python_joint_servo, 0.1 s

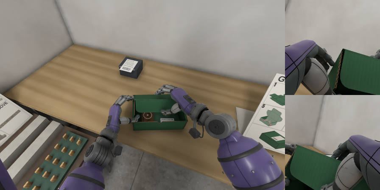R joints 34 26 -31 108 62 -31 -10, 479 23 146, 20 66 -73, 70 42 58, 59, tips 15 11 125, 21 84 126, 4 84 125, -12 85 122. L joints -2 -1 1 109 136 -13 -89, 450 130 114, 77 -55 -33, -62 -52 -59, 65, tips 12 -4 122, 21 -85 125, 4 -84 125, -13 -85 122. Torso joints 466. Base. Camera 145 18 570, 63 16 -76, 24 -97 0
right.servo_j([0.596, 0.459, -0.547, 1.884, 1.083, -0.549, -0.173])
right.gripper.move(0.059)
right.move_thumb(0.015, 0.011, 0.125)
right.move_index(0.021, 0.084, 0.126)
right.move_middle(0.004, 0.084, 0.125)
right.move_ring(-0.012, 0.085, 0.122)
left.servo_j([-0.036, -0.022, 0.022, 1.910, 2.379, -0.235, -1.552])
left.gripper.move(0.065)
left.move_thumb(0.012, -0.004, 0.122)
left.move_index(0.021, -0.085, 0.125)
left.move_middle(0.004, -0.084, 0.125)
left.move_ring(-0.013, -0.085, 0.122)
torso.move(0.466)
base.move(0.000, 0.000, 0.000)

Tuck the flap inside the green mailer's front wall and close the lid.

right.servo_j([0.652, 0.476, -0.589, 1.817, 1.208, -0.563, -0.251])
right.gripper.move(0.058)
right.move_thumb(0.011, 0.012, 0.124)
right.move_index(0.021, 0.085, 0.126)
right.move_ring(-0.012, 0.084, 0.122)
left.servo_j([-0.023, -0.011, 0.041, 1.875, 2.381, -0.264, -1.550])
left.gripper.move(0.070)
left.move_thumb(0.004, 0.001, 0.120)
left.move_index(0.021, -0.084, 0.125)
